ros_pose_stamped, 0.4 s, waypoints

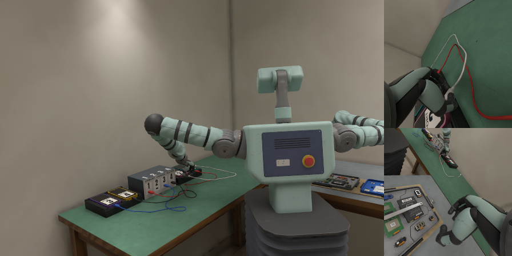R 432 -332 133, -5 2 -100, 41 91 0, 18, tips 14 18 90, 14 60 92, 6 37 62. L 418 400 37, 13 12 -98, -74 68 -2, 4, tips 15 -27 90, 15 -48 93, 5 -38 52. Base. Camera -1115 391 566, 99 -2 -17, -2 -100 -5
right_pose: {position: {x: 0.4321, y: -0.3325, z: 0.1334}, orientation: {x: -0.208, y: -0.978, z: -0.003, w: 0.027}}
right_gripper: {position: 0.0178}
right_thumb: {thumb_x: 0.0135, thumb_y: 0.0180, thumb_z: 0.0904}
right_index: {index_x: 0.0140, index_y: 0.0602, index_z: 0.0918}
right_middle: {middle_x: 0.0055, middle_y: 0.0366, middle_z: 0.0618}
left_pose: {position: {x: 0.4179, y: 0.3997, z: 0.0367}, orientation: {x: -0.402, y: 0.911, z: 0.030, w: 0.087}}
left_gripper: {position: 0.0035}
left_thumb: {thumb_x: 0.0146, thumb_y: -0.0266, thumb_z: 0.0905}
left_index: {index_x: 0.0152, index_y: -0.0478, index_z: 0.0925}
left_middle: {middle_x: 0.0051, middle_y: -0.0376, middle_z: 0.0520}
base: {forward: 0.0000, left: 0.0000, turn_left: 0.000}

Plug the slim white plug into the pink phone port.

right_pose: {position: {x: 0.4323, y: -0.3325, z: 0.1334}, orientation: {x: -0.208, y: -0.978, z: -0.004, w: 0.027}}
right_gripper: {position: 0.0185}
right_thumb: {thumb_x: 0.0134, thumb_y: 0.0179, thumb_z: 0.0904}
right_index: {index_x: 0.0140, index_y: 0.0603, index_z: 0.0918}
right_middle: {middle_x: 0.0055, middle_y: 0.0367, middle_z: 0.0617}
left_pose: {position: {x: 0.4207, y: 0.4026, z: 0.0371}, orientation: {x: -0.406, y: 0.910, z: 0.025, w: 0.079}}
left_gripper: {position: 0.0000}
left_thumb: {thumb_x: 0.0153, thumb_y: -0.0347, thumb_z: 0.0867}
left_index: {index_x: 0.0164, index_y: -0.0397, index_z: 0.0883}
left_middle: {middle_x: 0.0051, middle_y: -0.0377, middle_z: 0.0519}
